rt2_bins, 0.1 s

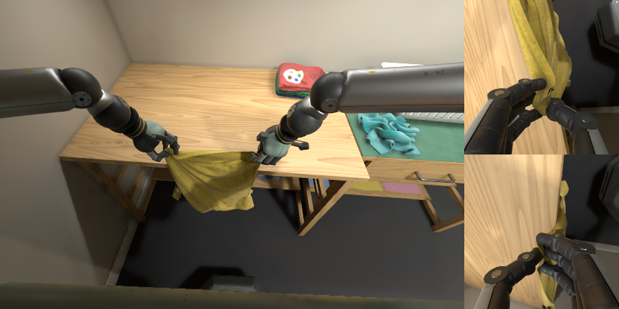R 534 -74 84, 26 31 -92, -96 0 -27, 0, tips 0 -6 143, 23 2 144, 0 11 148, -23 3 144. L 536 226 85, 26 -27 -93, -88 34 -35, 0, tips 0 4 142, 23 -3 144, 0 -12 147, -23 -3 144. Base. Head 2 52. Camera 130 3 599, 61 2 -79, 4 -100 0

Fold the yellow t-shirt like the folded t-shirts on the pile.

0 134 128 125 128 129 127 255 128 128 128 128 128 128 128 128 128 128 128 128 134 128 125 129 130 128 255 128 128 128 128 128 128 128 128 128 128 128 128 128 128 128 128 128
